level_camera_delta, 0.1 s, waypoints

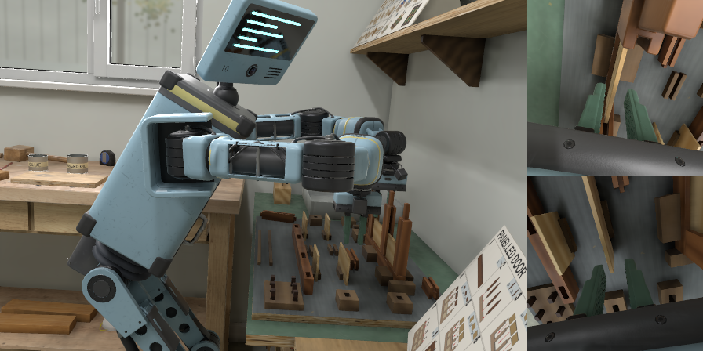R 250 370 1175, 0 100 0, 100 0 0, 24. L 369 350 1382, 0 100 0, -100 0 0, 24. Base. Camera 504, 1 18 98, 100 -6 0

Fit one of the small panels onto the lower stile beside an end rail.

R499501500500499501500 L500436500500500499503 B500500500
